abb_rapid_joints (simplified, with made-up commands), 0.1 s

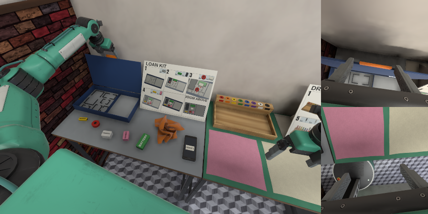R joints 88 63 -85 128 -89 93 -128, 452 -273 233, 1 0 -100, 22 -98 0, 110. L joints 74 63 -58 68 72 -74 9, 727 628 280, 48 6 -87, 13 -99 0, 90. Torso joints 667. Base. Head 24 46. Camera 129 33 658, 63 28 -73, 40 -92 0
T_ROB_R: MoveAbsJ [88.1,63.4,-85.0,127.6,-89.3,92.6,-128.5], v10, fine, tool0;
T_ROB_R: g_MoveTo 110.0;
T_ROB_L: MoveAbsJ [74.2,63.2,-58.2,67.6,72.1,-74.3,8.5], v10, fine, tool0;
T_ROB_L: g_MoveTo 89.8;
Set_torso [667.0];
Set_base [0.0,0.0,0.0];
Set_head [23.7,46.4];

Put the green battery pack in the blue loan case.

T_ROB_L: MoveAbsJ [73.8,64.3,-58.0,69.5,72.4,-74.6,9.4], v80, fine, tool0;
Set_base [0.0,-0.1,0.0];
